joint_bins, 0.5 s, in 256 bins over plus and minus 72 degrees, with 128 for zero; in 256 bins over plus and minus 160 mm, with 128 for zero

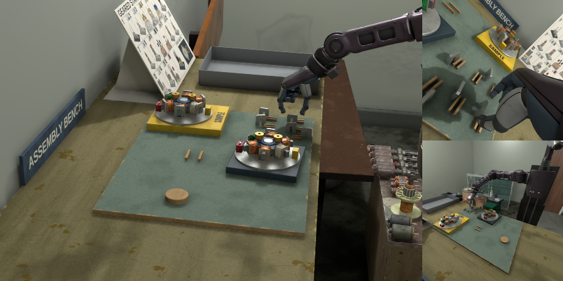R joints 89 97 -111 91 101 -32 -17, 391 -510 49, 0 0 -100, 100 6 0, 22, tips 13 16 104, 13 63 105, 5 37 62, -8 34 55, -18 32 50. Torso joints 674. Base. Camera 245 1136 734, 19 -88 -43, -97 -22 3

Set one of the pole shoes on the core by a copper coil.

126 126 124 126 131 134 125 43 128 133 128 128 124 128 128 128 128 128 128 128 128 128 128 128 128 128 128
